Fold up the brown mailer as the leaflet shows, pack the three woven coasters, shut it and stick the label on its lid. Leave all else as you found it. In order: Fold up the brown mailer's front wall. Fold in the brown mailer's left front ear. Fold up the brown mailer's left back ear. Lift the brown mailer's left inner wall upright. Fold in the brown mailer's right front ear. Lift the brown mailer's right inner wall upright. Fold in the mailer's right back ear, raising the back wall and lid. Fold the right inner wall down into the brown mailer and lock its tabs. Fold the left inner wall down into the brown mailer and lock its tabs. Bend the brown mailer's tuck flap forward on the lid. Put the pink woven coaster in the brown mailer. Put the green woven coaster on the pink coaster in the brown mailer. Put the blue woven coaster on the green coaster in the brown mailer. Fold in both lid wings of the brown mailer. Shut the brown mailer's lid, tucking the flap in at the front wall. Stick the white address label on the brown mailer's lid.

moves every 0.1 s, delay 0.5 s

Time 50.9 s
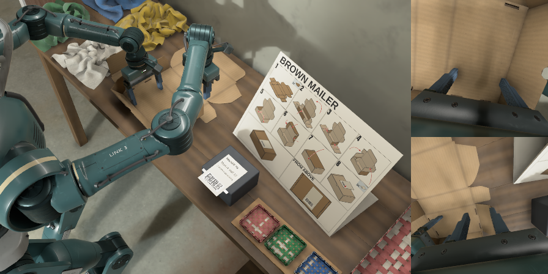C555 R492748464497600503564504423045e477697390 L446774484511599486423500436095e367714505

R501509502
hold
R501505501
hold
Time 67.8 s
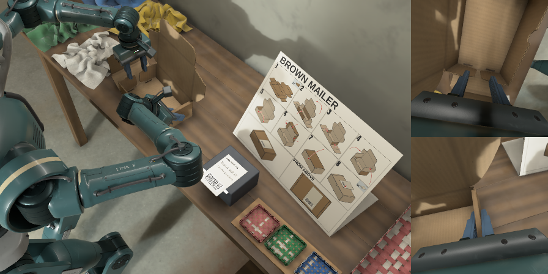C555 R476767457559570540558498419010e483707376 L439759495500600501420501439045e365704507

R500517502504500491500
R500518501504500491500
R499519501503499492500
hold
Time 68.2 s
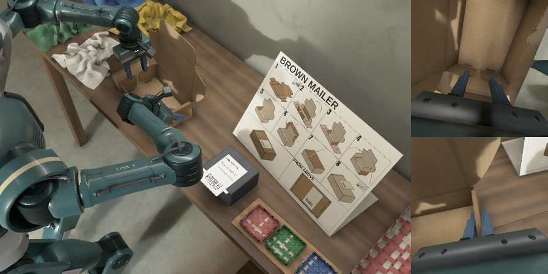C555 R476767457559570540558498419010e483707376 L439759495500600501420501439045e365704507

hold
hold
R498519500502499492500
R498518501504499490500
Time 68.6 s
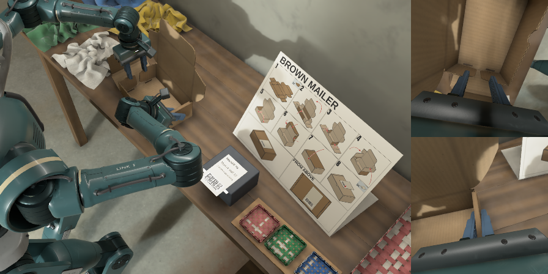C555 R477766458564564543558498418010e483708377 L439759495500600501420500439045e365704507

R499517501505499489500
R498517501505499489500
hold
R498519500503499491500
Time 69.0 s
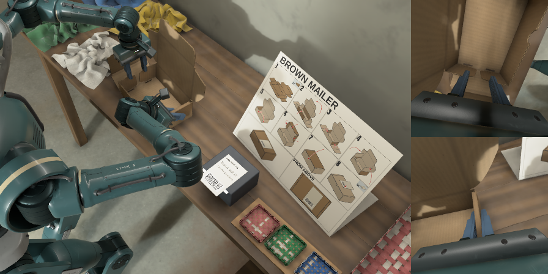C555 R477766458564563544558498418010e482708377 L439759495500600501420500439045e365704507

hold
hold
hold
R497520500502499492505
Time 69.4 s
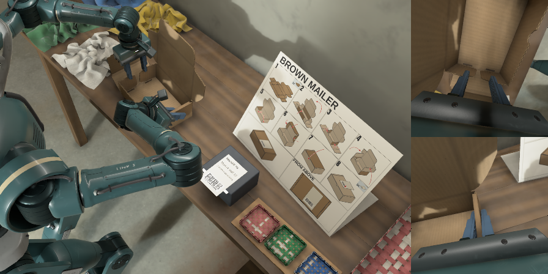C555 R477765458567559546557499418010e482708377 L439759495500600501420500439045e365704507

hold
hold
R498521499
hold
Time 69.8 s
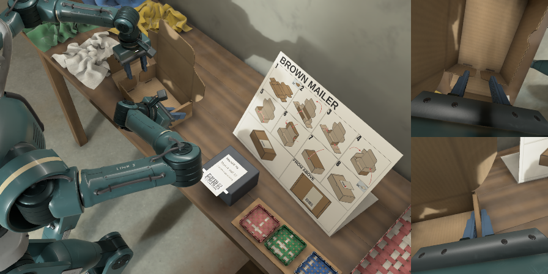C555 R477765458567558546557499418009e482708377 L439759495500600501420500439045e365704507

hold
hold
hold
hold
